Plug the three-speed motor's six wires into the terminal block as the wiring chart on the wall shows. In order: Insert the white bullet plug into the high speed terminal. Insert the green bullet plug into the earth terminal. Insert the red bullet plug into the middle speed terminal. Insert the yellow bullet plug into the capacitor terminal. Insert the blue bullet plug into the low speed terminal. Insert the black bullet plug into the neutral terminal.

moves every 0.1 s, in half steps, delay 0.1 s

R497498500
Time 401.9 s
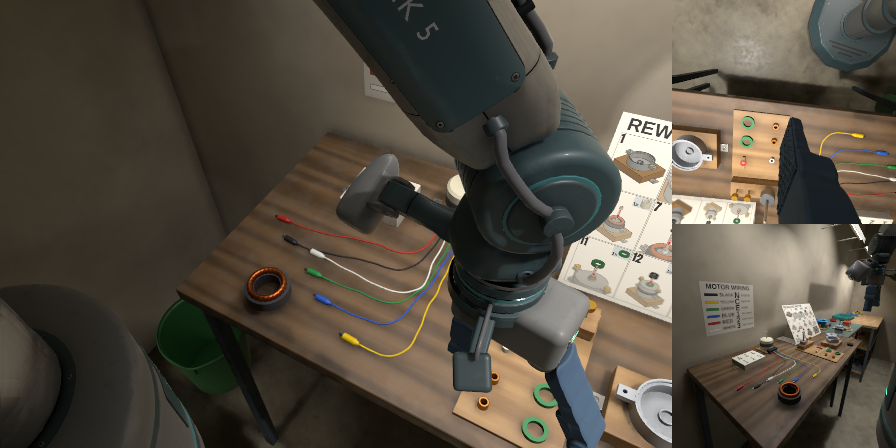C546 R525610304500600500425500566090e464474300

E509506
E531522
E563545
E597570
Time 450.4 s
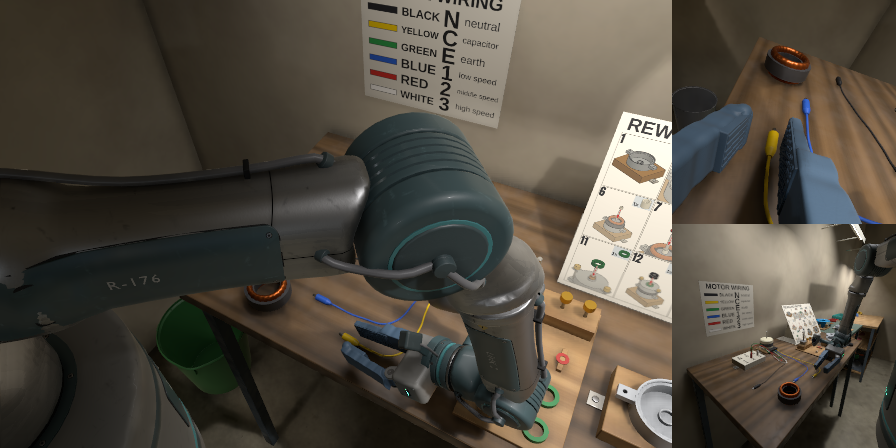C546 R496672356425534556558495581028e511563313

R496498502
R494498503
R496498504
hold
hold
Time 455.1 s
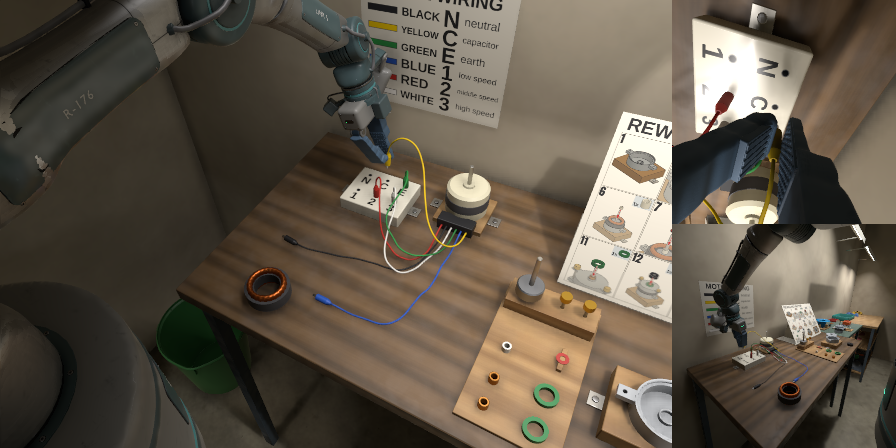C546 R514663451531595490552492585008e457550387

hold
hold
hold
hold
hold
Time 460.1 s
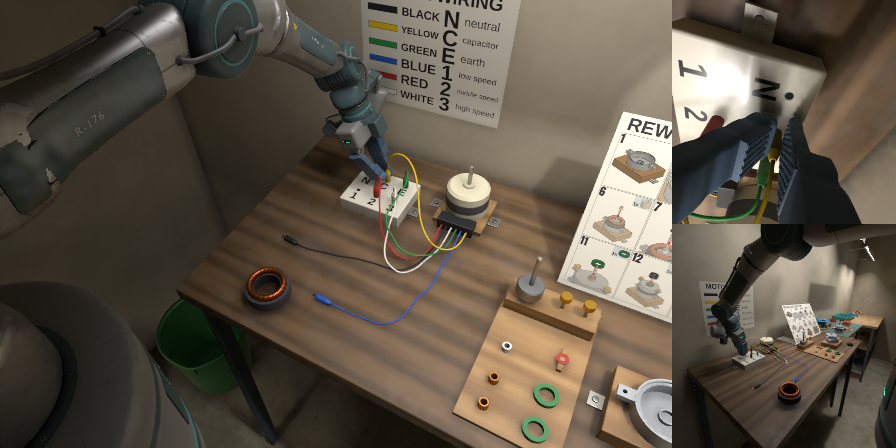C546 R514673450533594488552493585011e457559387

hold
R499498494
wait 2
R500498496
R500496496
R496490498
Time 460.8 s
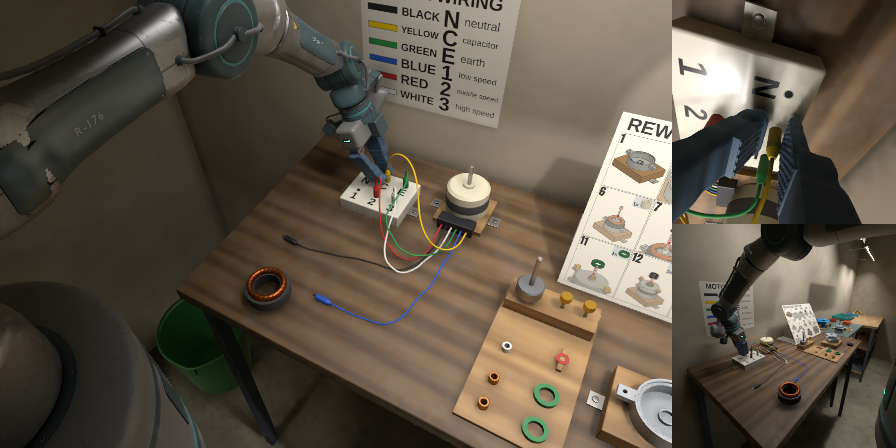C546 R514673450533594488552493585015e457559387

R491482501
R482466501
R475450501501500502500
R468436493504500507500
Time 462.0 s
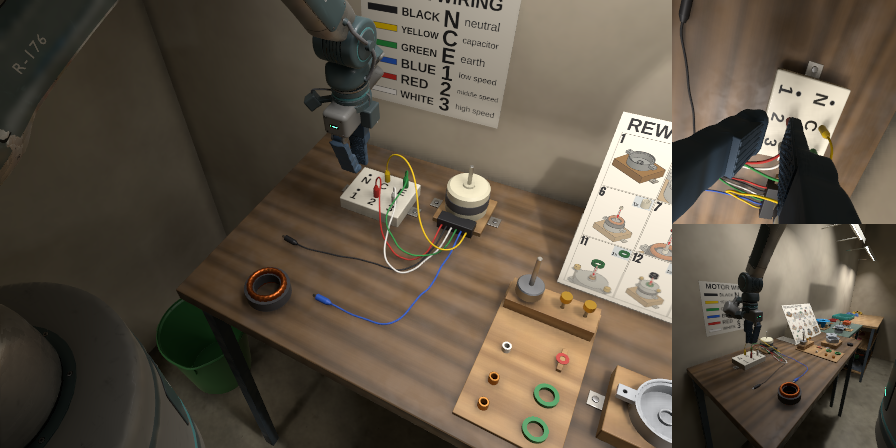C546 R500650432501600509553492585015e463517373

R483500412521498536500
R483506412521498536500
R485512413521498536500
R484516414521498534500
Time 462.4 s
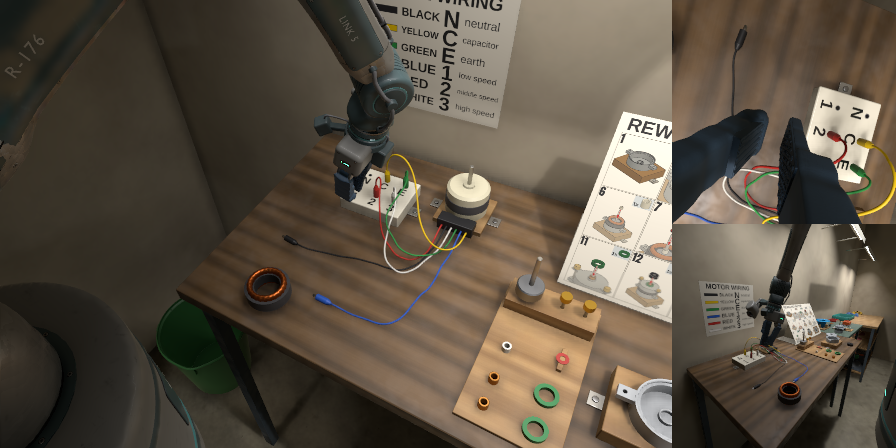C546 R496651415476594524554492584015e474512360

R484520417521498534512
R482524418522498534500
R481528419521498534500
R478532420522498535500
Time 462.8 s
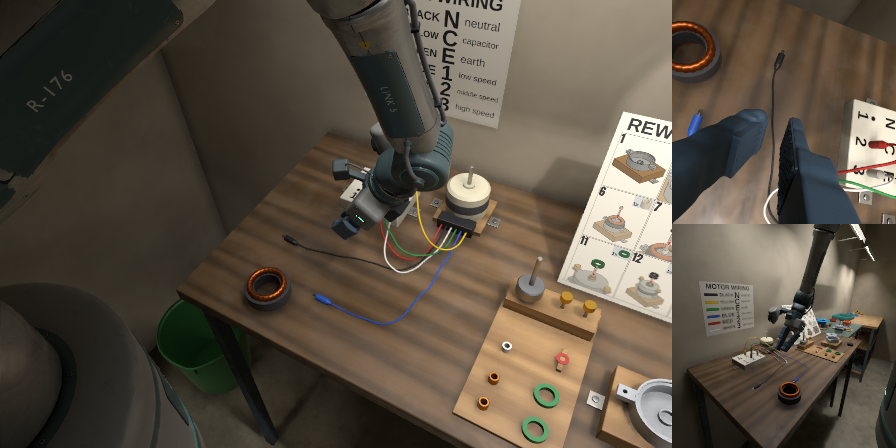C546 R493655398455581538555492583021e487519349

R478536423522498535500
R475542432521498534500
R474546444520498534500
R473544462520498534500
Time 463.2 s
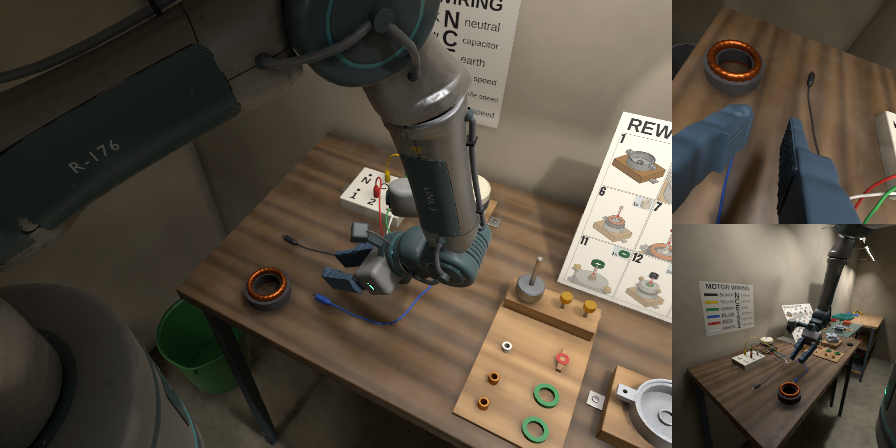C546 R489663382436560548556493583027e501535337

R475540479521498531500
R481528494516498524500
R487518501510498517500
hold
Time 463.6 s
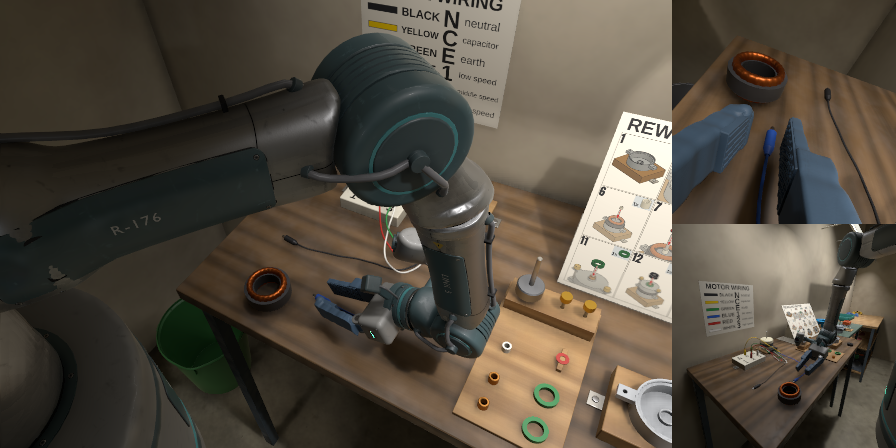C546 R485671377425537554556494582027e506557331

R494502500
R497496500
hold
hold
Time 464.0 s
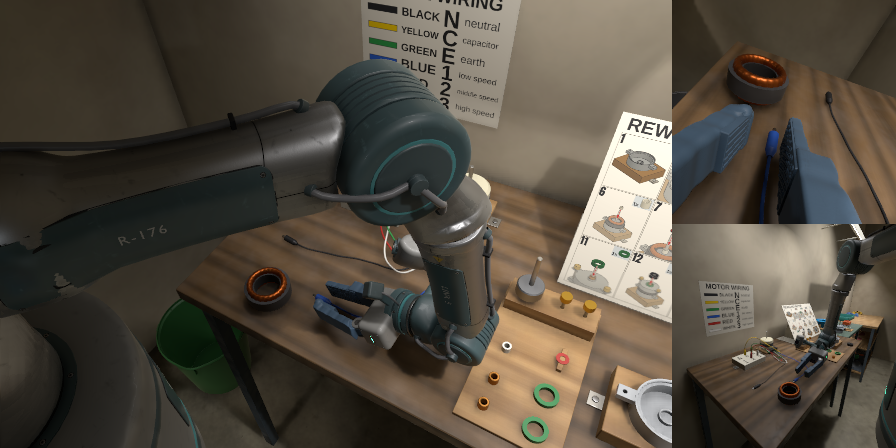C546 R485672377423534554556494583027e506561331

hold
R497498503
R496498504
R496498504
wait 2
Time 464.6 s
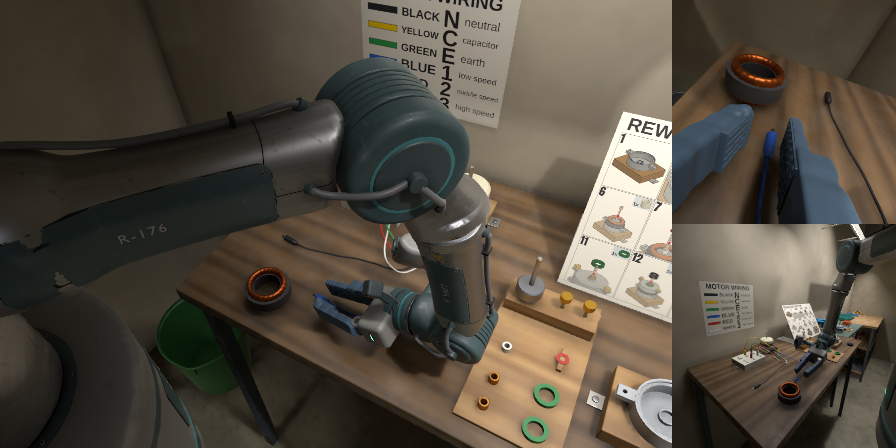C546 R484672378423534554556494583027e506561332

R497498500500500500488
R493506504
R487516507501498499500
R482524510
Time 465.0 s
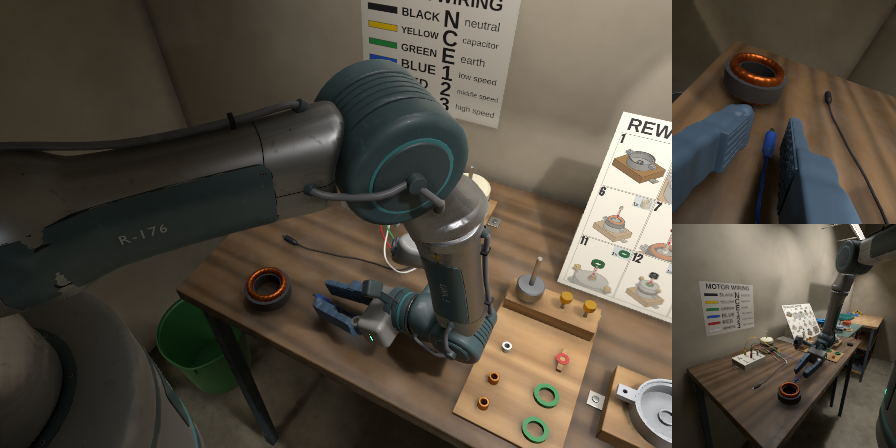C546 R484673378423534554556494583021e506562332

R479524511
R485518508
R490510505
R494504503
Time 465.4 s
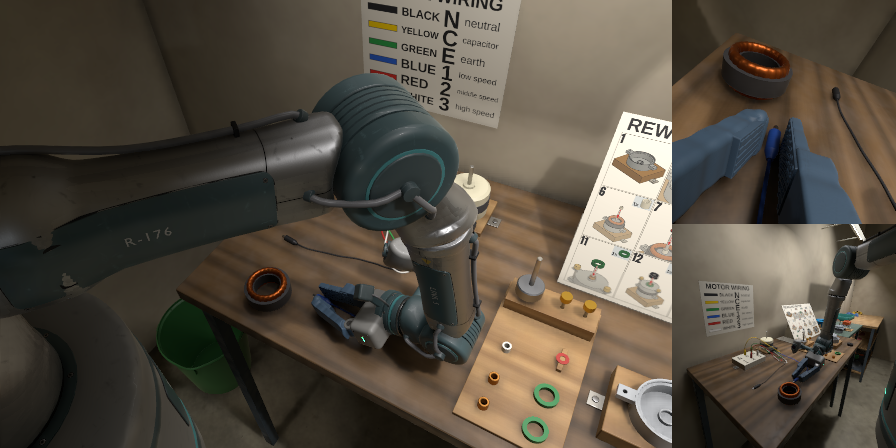C546 R481678380423534554555494583015e505566334

hold
hold
R496500502500500500485
hold
hold
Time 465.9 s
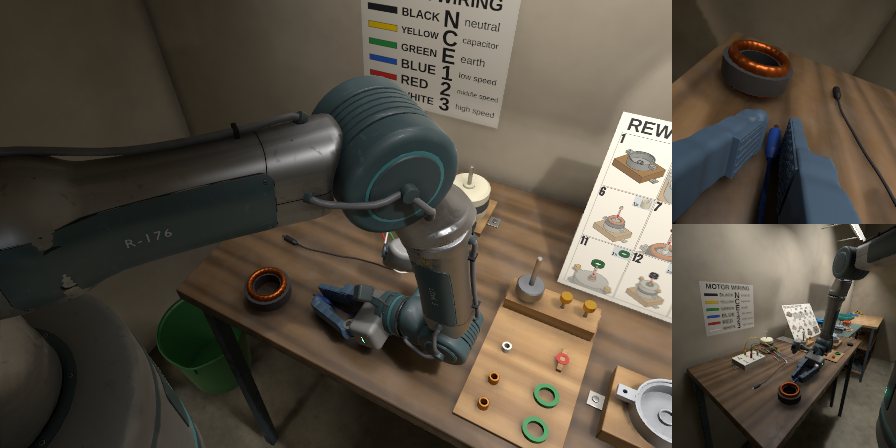C546 R481678380423534554555494583014e505567334

hold
hold
hold
R496492502
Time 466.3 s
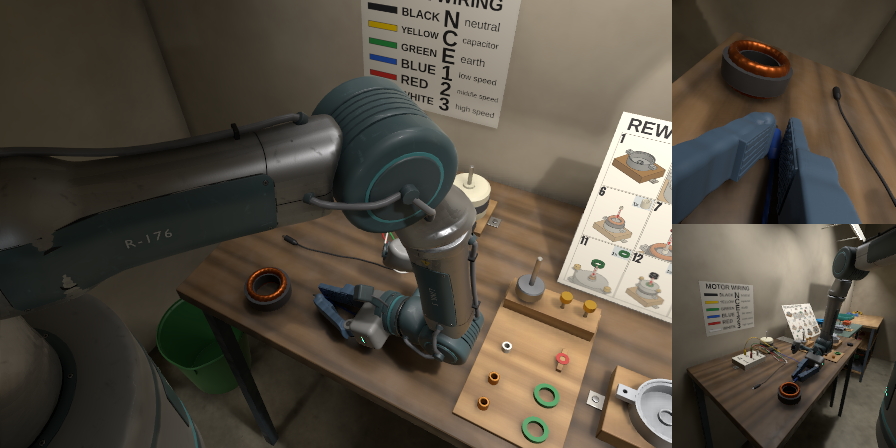C546 R481678380423534554555494583009e505567334

R497484503499500499500
R499470510495500493500
R502458521491500486500
R506450535485500475500
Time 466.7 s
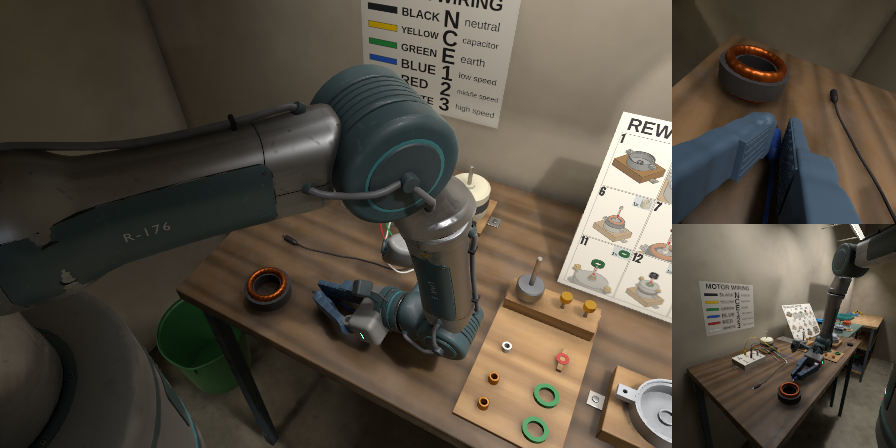C546 R481675382424537553555494583009e504558337

R508448548481502469500
R510452557480502465500
R512458561479502465500
R514462565480502466500
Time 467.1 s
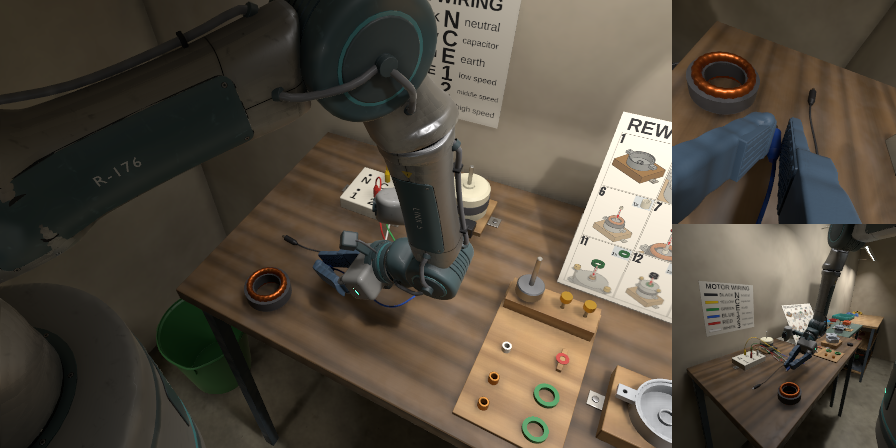C546 R483666391433556549555493583009e498540344

R514466566480502466500
R514470567479502466500
R513474567478502466500
R514478569478502465500
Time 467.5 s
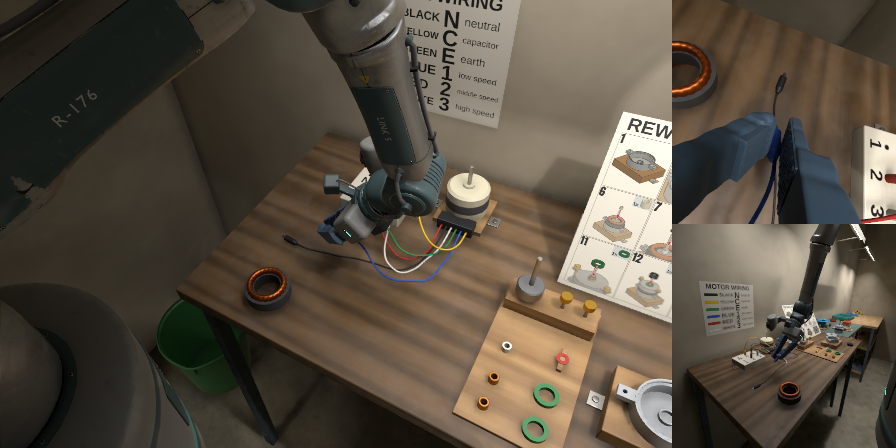C546 R486660404450577539554493584009e486524354

R515480570480502465500
R515484570480502465500
R517486569480502465500
R518492569479502466500
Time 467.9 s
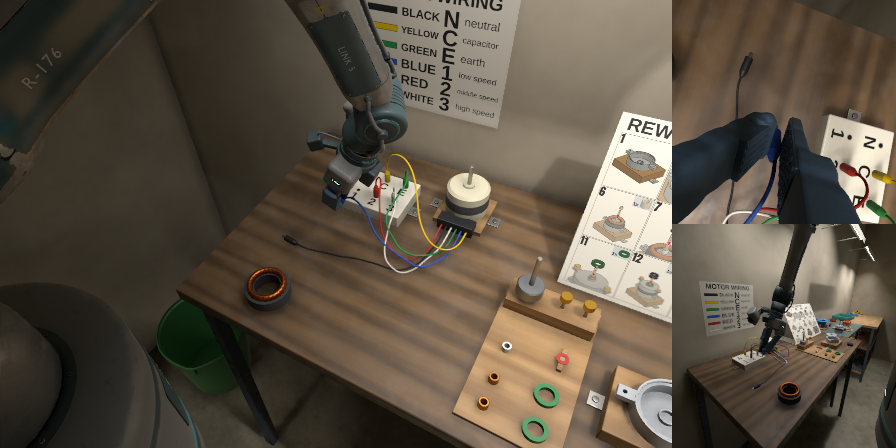C546 R489656419471592526553493584009e473517364

R517496570480502465500
R518502567480502465500
R521508563480504465500
R523520556480504465500
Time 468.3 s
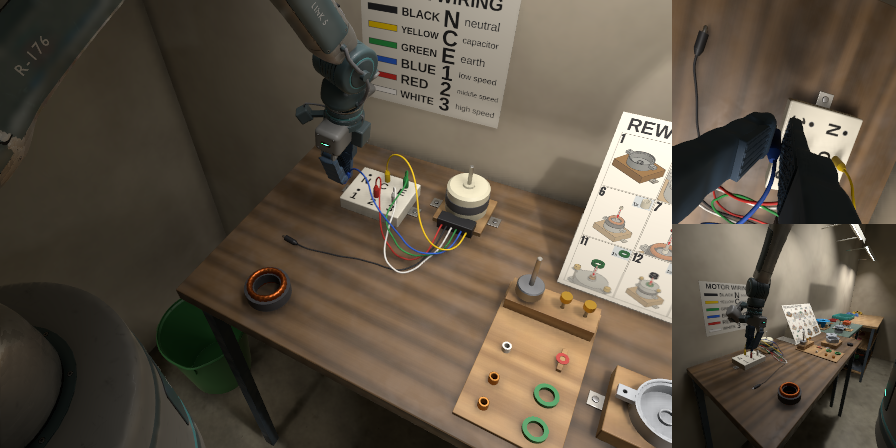C546 R493655434495599512552492585009e462519374

R523530547480502463500
R518534529480502463500
R514532513481502465500
R509524500485502474500
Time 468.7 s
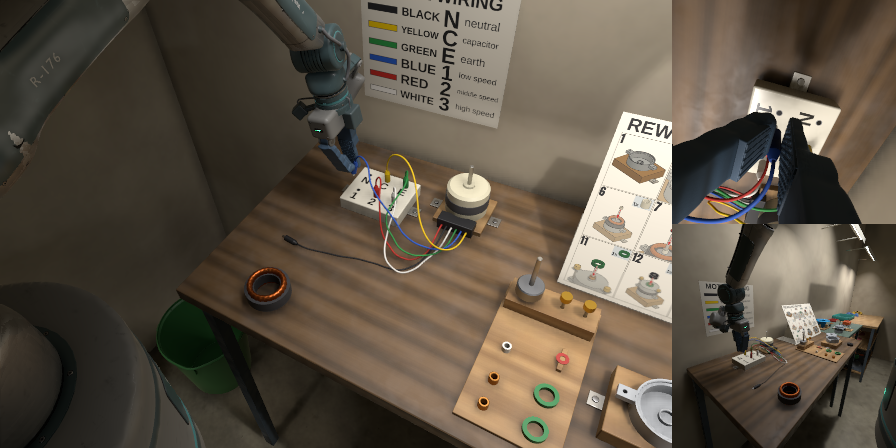C546 R498662445522597495552492585009e452535386

R505516493490502483500
R502506492495500491500
R501502495498500497500
hold
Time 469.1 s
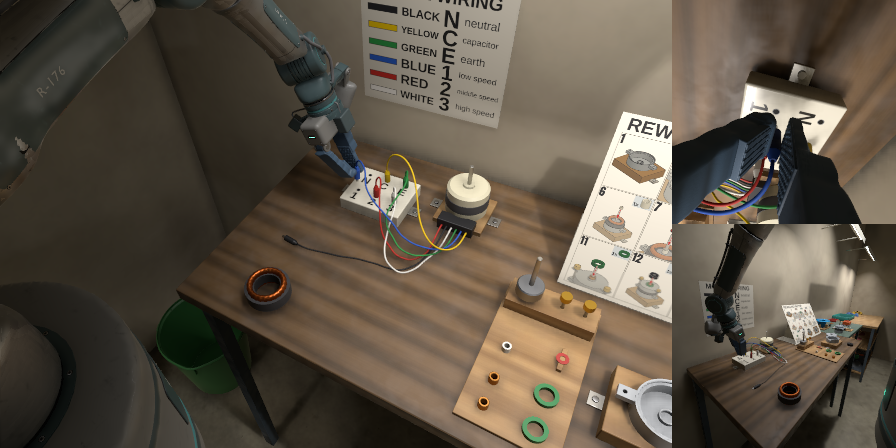C546 R499665445533594489551492585009e450539388

R500498496
hold
hold
R501496495
R503496494
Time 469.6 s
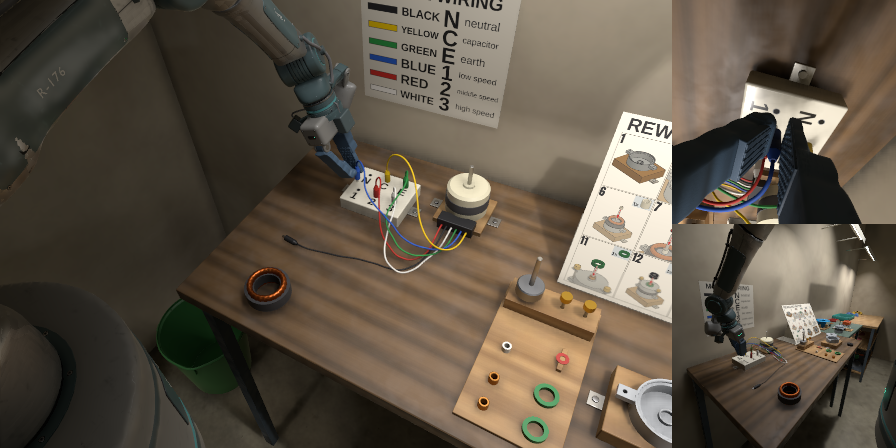C546 R499665445533594489552492585009e450539388

R501496495
R500496496
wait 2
R501498497
R501502497
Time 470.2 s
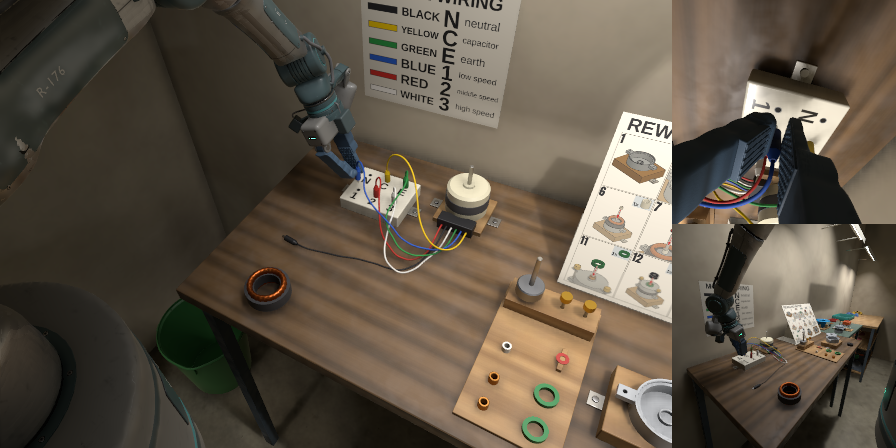C546 R499665444533594489552492585009e450539388

R499508498
R499510498
R499510498
R501510497
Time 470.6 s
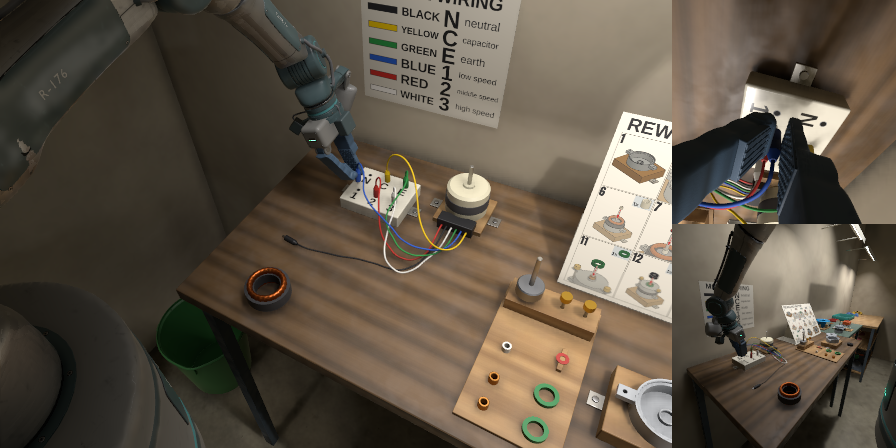C546 R499667444533594489552492585009e450540388

R500508496
R500508496
R499508498
R499508498
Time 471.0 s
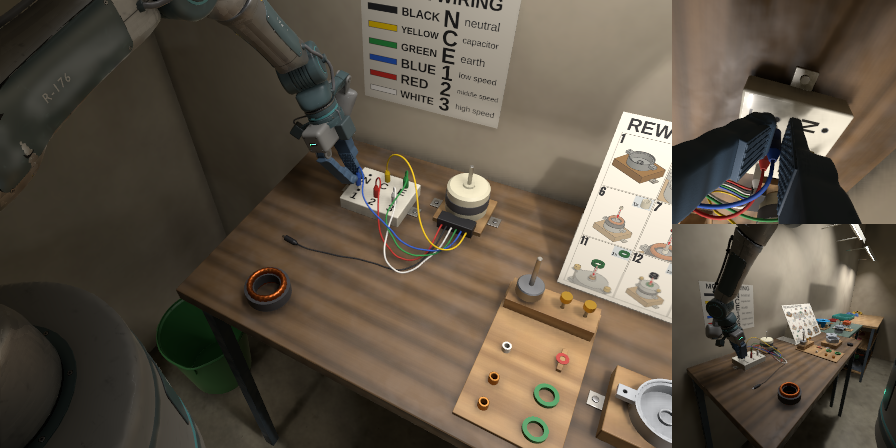C546 R499670444533594489552492585009e450543389

R501508497
R500508496
R500508496
R500510496
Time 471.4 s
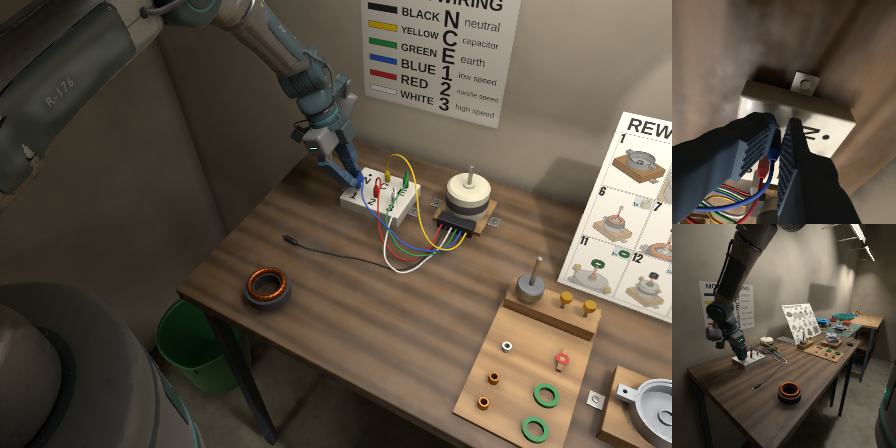C546 R499671445533594489552492585009e450544389

R499512494
R499514494
R498516492
R498520492
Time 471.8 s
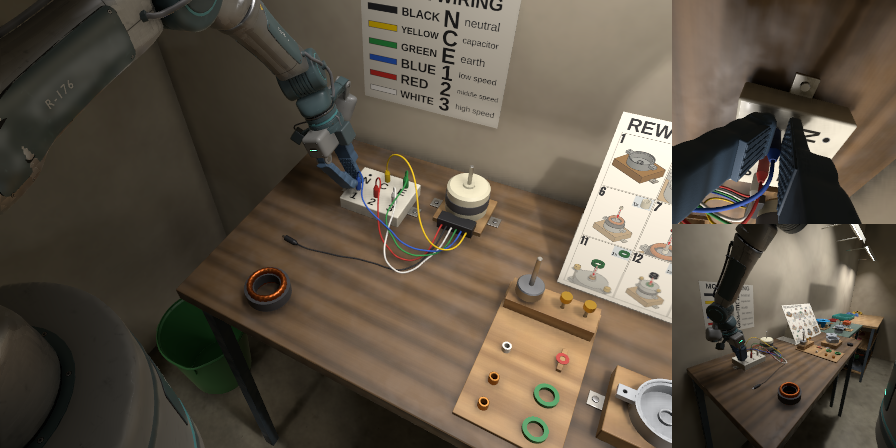C546 R499673445534594489551491585009e450546389

R497518490
R497520490
R496526489
R496530489
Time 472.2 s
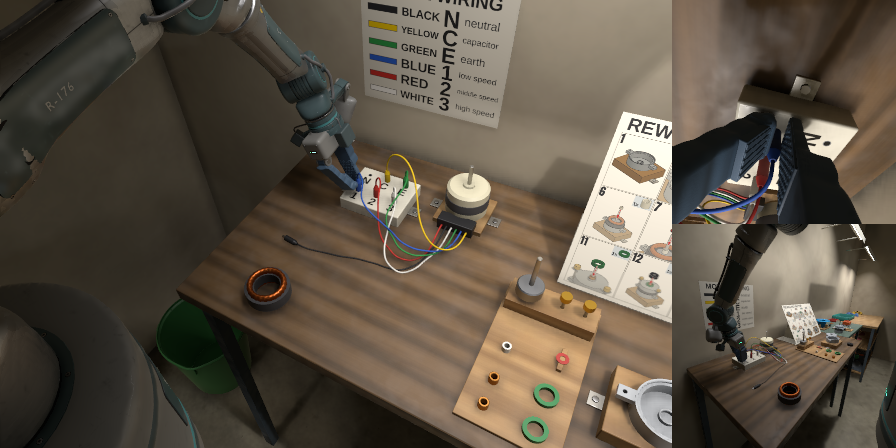C546 R499673445534593490551491585009e450547389

R495534487
R501498497500500500500
R501498497499500503500
hold
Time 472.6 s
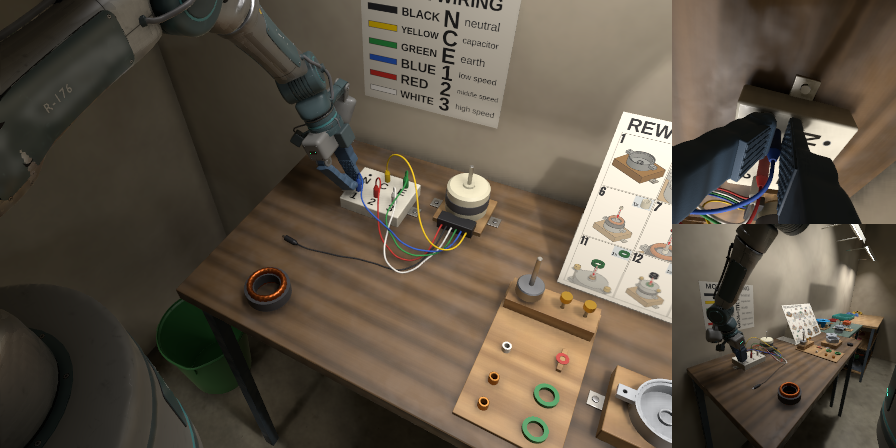C546 R499673445534593490551490585009e450546389

hold
R500498496502500499500
hold
hold
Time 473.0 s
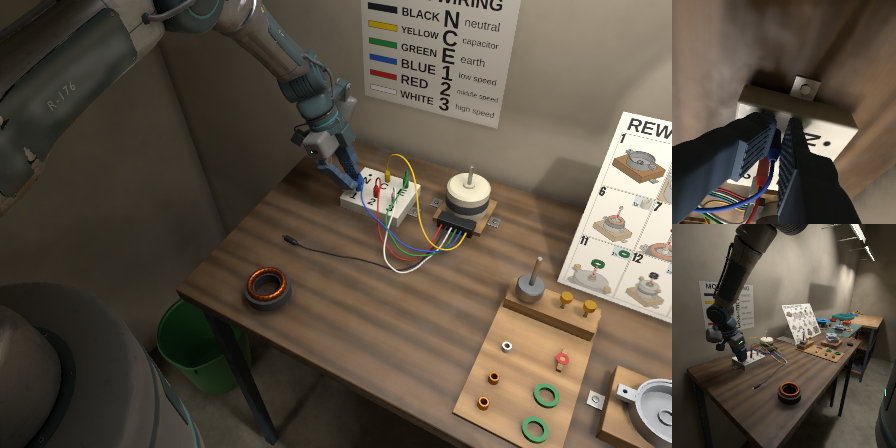C546 R499673445534594490551491585009e450546389

R499496494
R499494494
R500494496498502501500
R500494496
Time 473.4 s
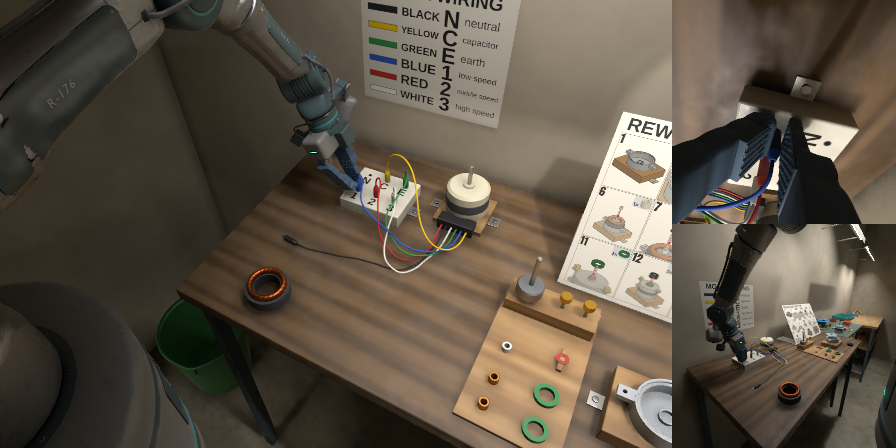C546 R499673444534594490551491585009e450545389

R500494496500500500500
hold
hold
R501494497500500500510
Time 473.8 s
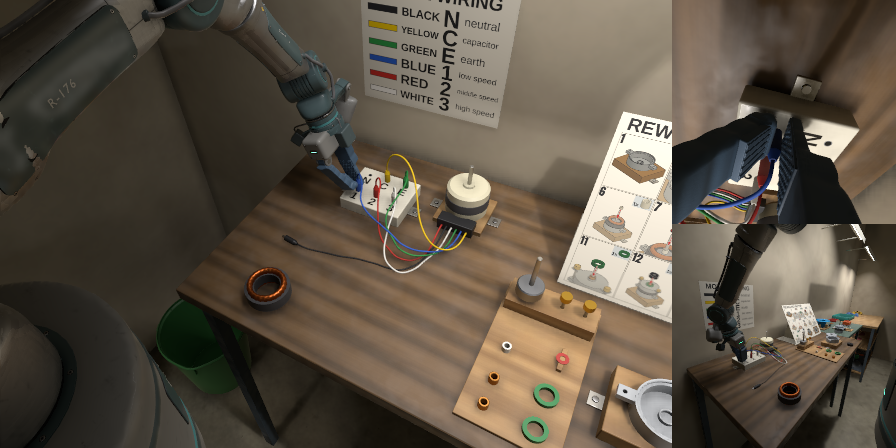C546 R499673444533594490552491585008e450545389

R501496497500500500507
hold
hold
hold
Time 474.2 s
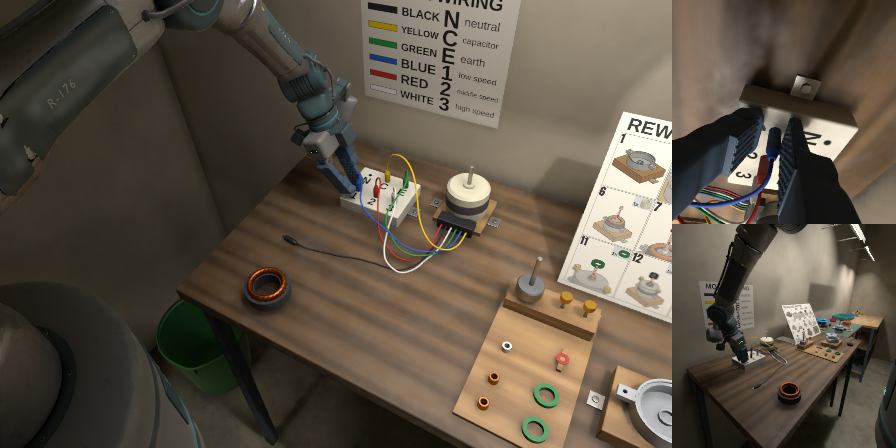C546 R499673445533594490552491585019e451545389

R501496497
R499492498
R497488499
R495478499
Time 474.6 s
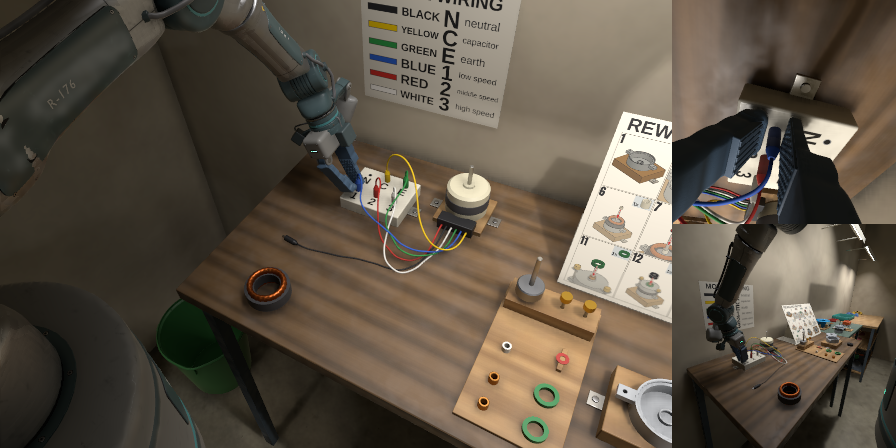C546 R499673445533594489552491585016e451545389

R491468496
R486458492504500507500
R481454488508500514500
R481454479516500523500
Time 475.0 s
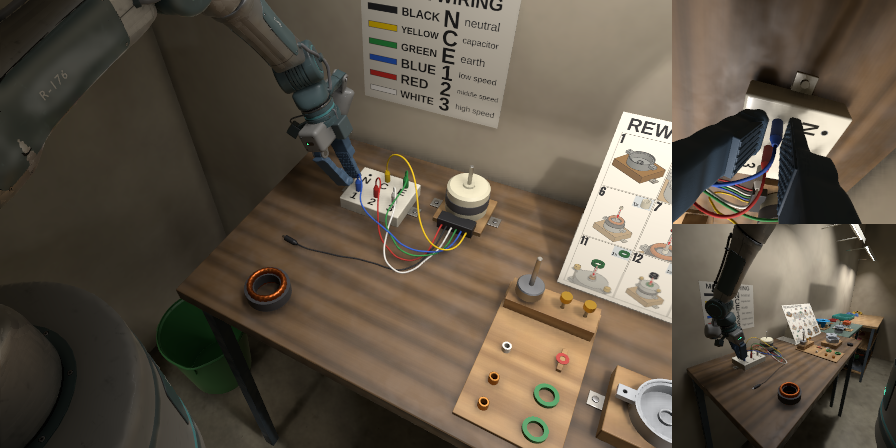C546 R496666444530595491552491585016e450536387

R479460471520500530500
R478466464523502533500
R474472462524502535500
R474480457522500536500
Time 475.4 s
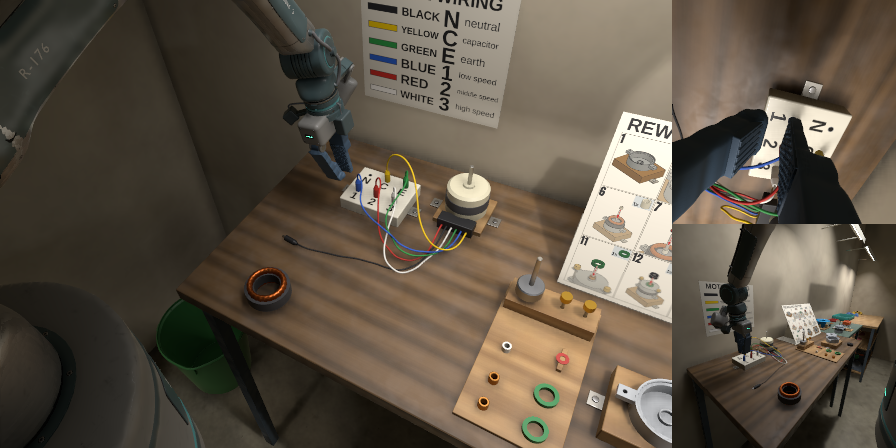C546 R492659439514599503553490584016e454524381

R475486455522500536500
R473492455524500535500
R473496455523500533500
R472500456522500533500
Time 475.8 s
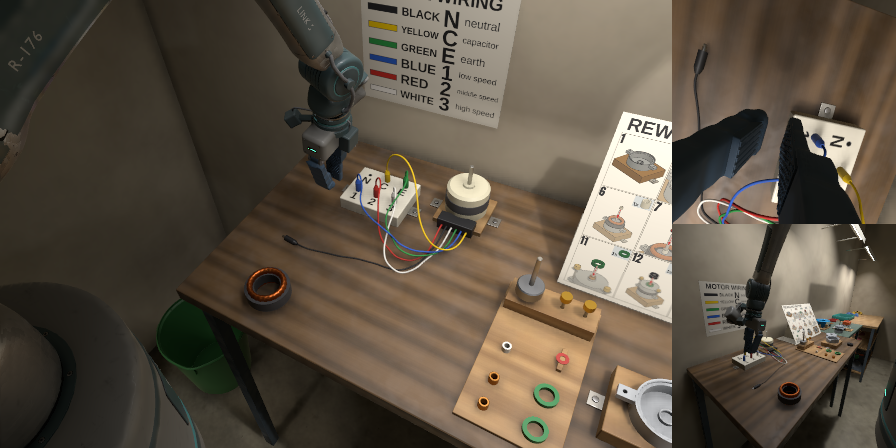C546 R487657431490598519556490582016e462516373

R471506457523500535500
R471510456523500536500
R471514459524498535512
R468518462523498533500
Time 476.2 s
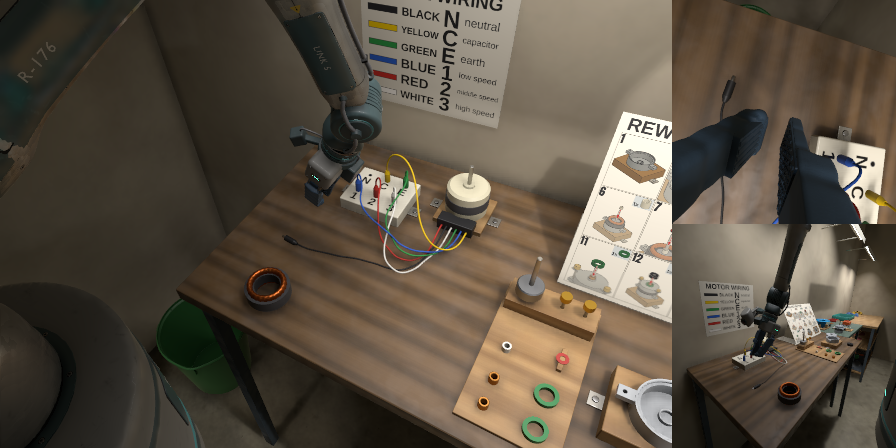C546 R481658422468588534558491581016e472518366

R468522466523500533500
R467526470524500534500
R466530473524500534500
R468534482524500534500
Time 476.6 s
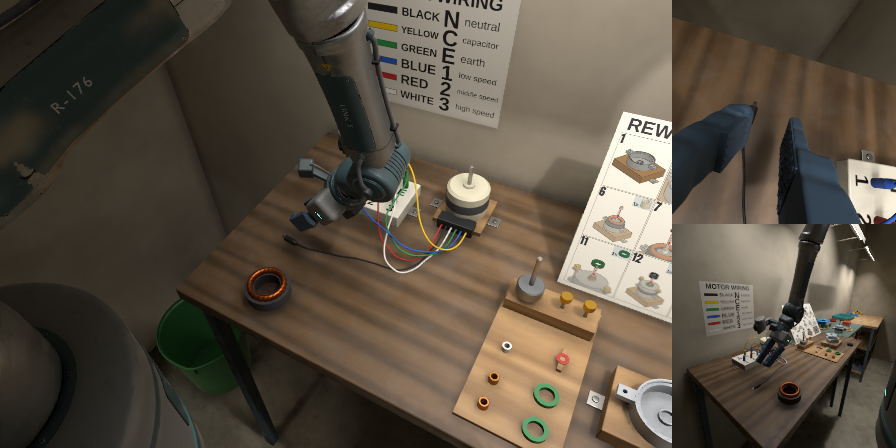C546 R475662415448571547560491579028e483528361

R470534491523500534500
R475530497522500533500
R481526500522500531500
R487518501516500523500
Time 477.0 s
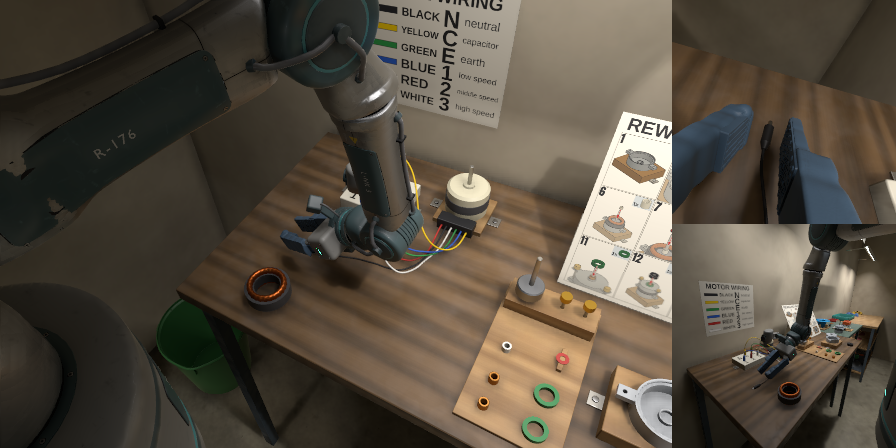C546 R469670413434549557562493578028e490548359

R493510501512500516500
R496502502506500509500
hold
hold
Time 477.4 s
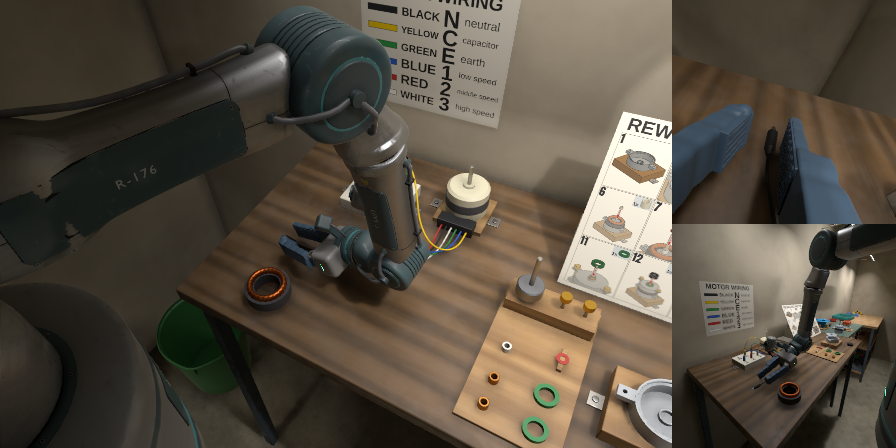C546 R468673413428534561563494578028e492560357

hold
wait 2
R496498502
hold
hold
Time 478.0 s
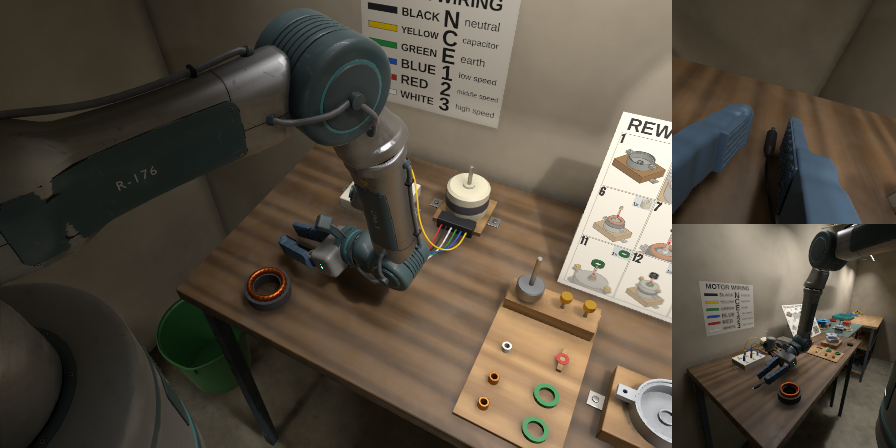C546 R468673414428534561563494578028e492560357

hold
R493506505501498498488
R490516510501496498500
R484524513
R483524512
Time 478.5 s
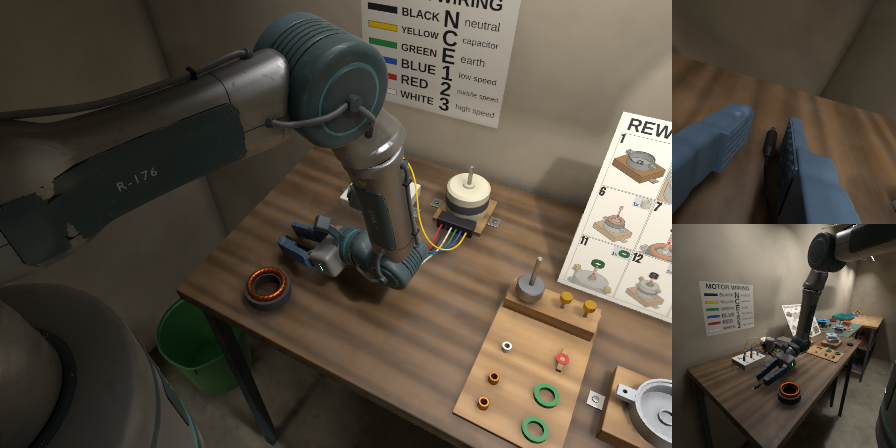C546 R467674415427534560562494579027e491562359

R482518509
R488510506
hold
hold
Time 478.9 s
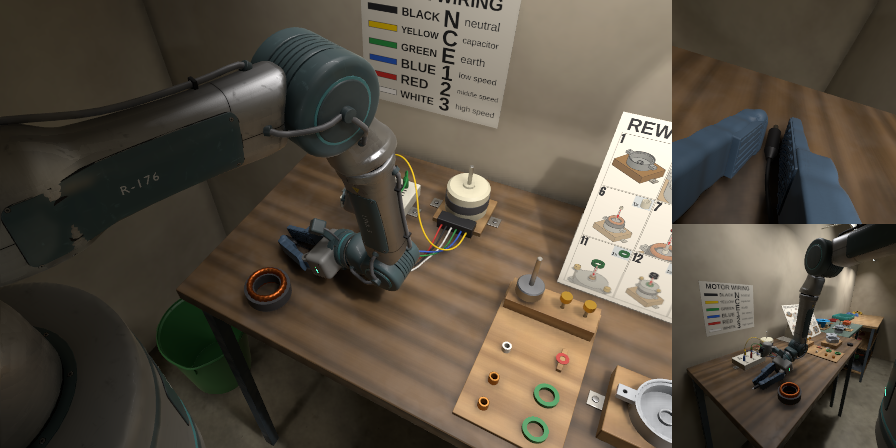C546 R464678417427534559561494579016e490566361

R497500500498500499484
hold
hold
hold
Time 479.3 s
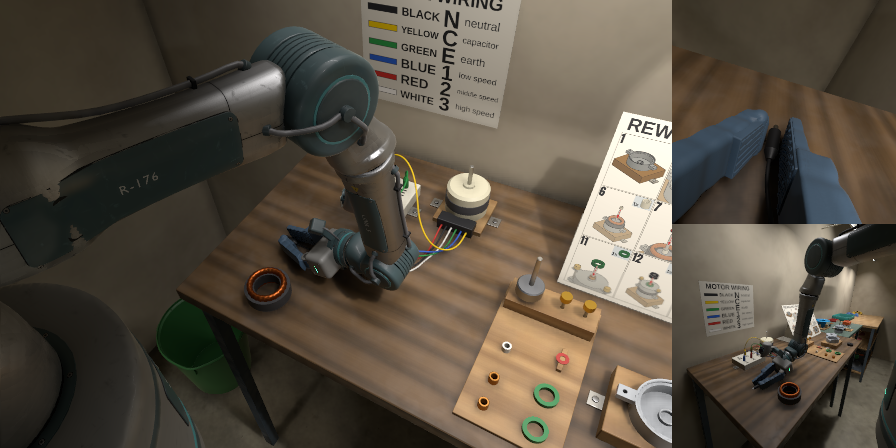C546 R464678417427534559561494579011e489566361

hold
hold
hold
hold
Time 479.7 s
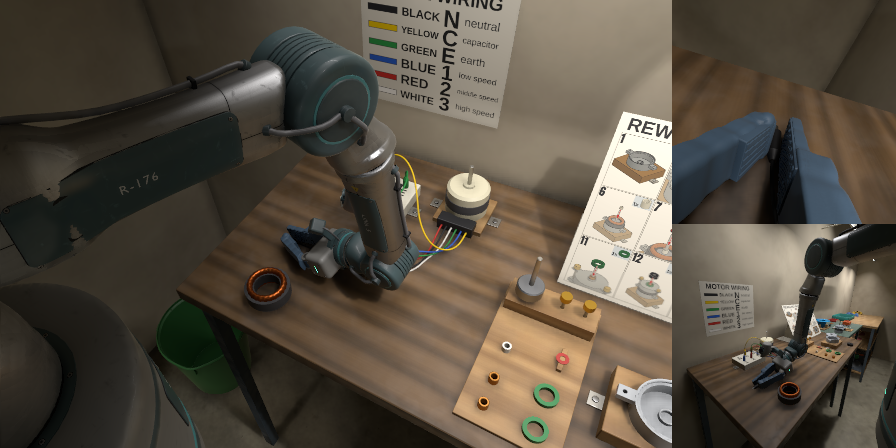C546 R464678417427534559561494579009e489566361

R497494500
R499486502
R503472505497500495500
R510460510491500485500
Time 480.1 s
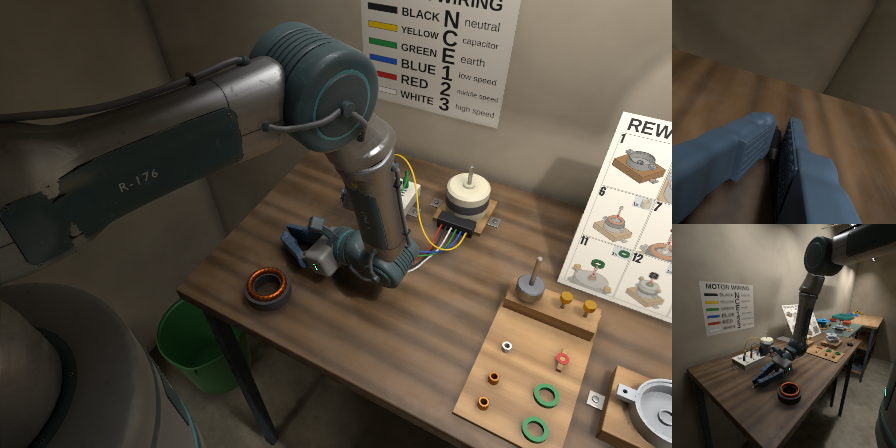C546 R464677418427535559561494579009e489565361

R518450519485500476500
R524448528479500470500
R532450535476500466500
R535456539476500466500
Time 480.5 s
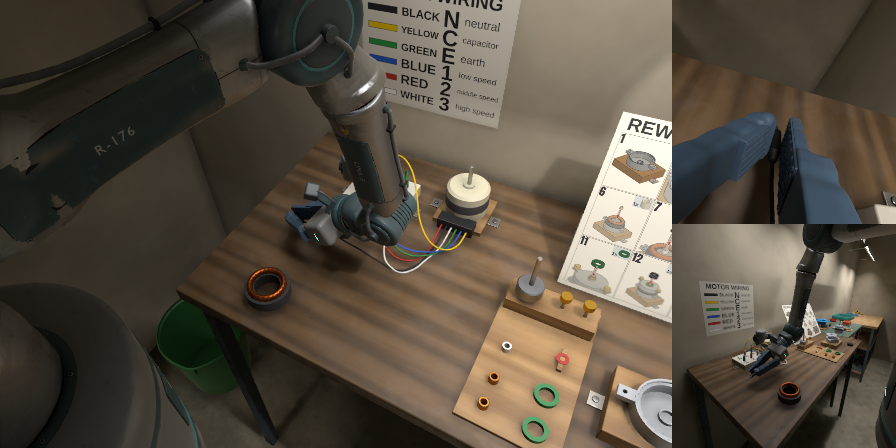C546 R468668422435554554560492579009e486548364

R536462541477500467500
R538466541479500467500
R541468542478500466500
R540472544477500467500
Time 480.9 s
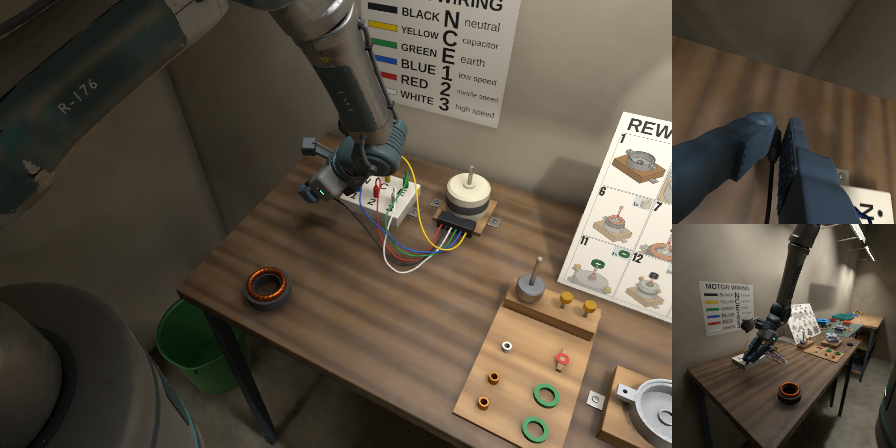C546 R477660432453577542558491581009e476528368

R541476545478500465500
R541480544478500466500
R543484542478502466500
R544488541478502466500
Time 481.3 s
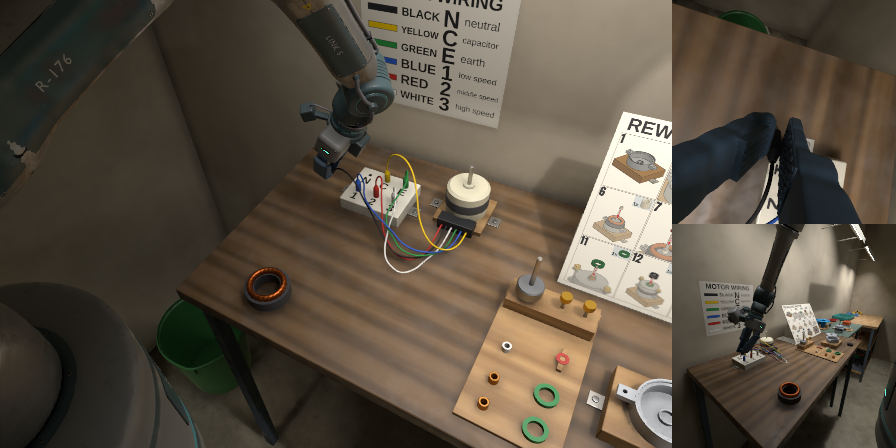C546 R486656441473592528556491582009e467524373

R545494542479502466500
R546498542478500466500
R546506537477500465500
R547512534478500464500
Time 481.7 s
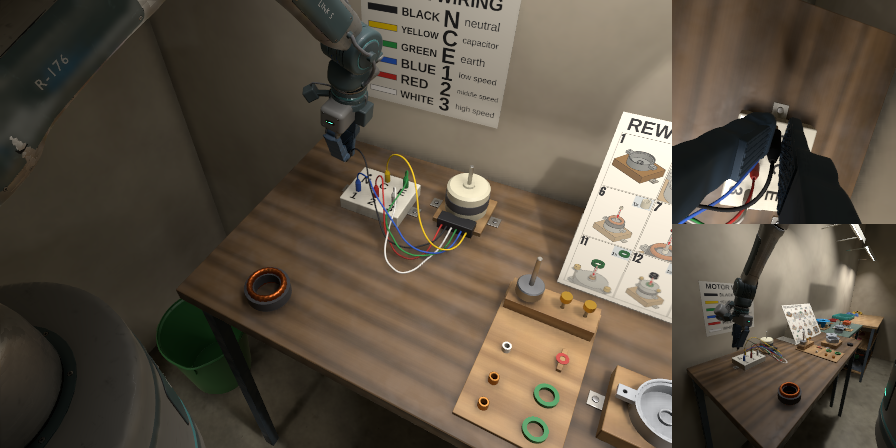C546 R495655450493599515554491583009e463528378

R542524527478502464500
R537530518478502464500
R527534508478500464500
R517530502479500466500
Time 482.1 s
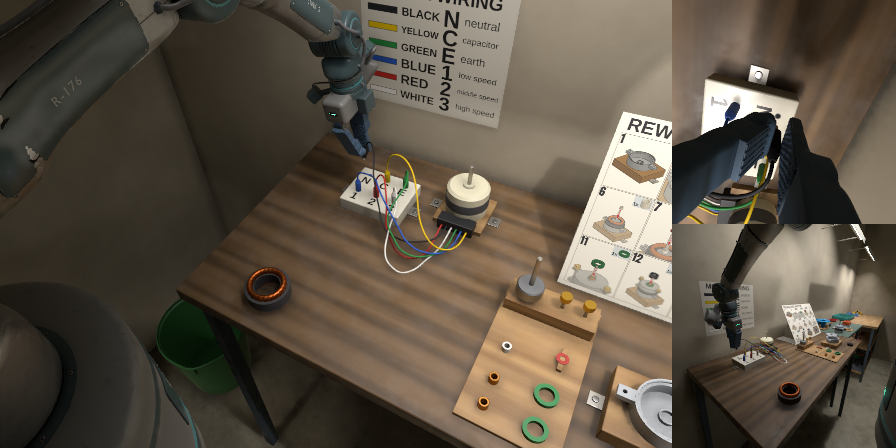C546 R504660456517598499553491584009e457541385

R509524495484500475500
R504516491488502484500
R501506490493500492500
hold
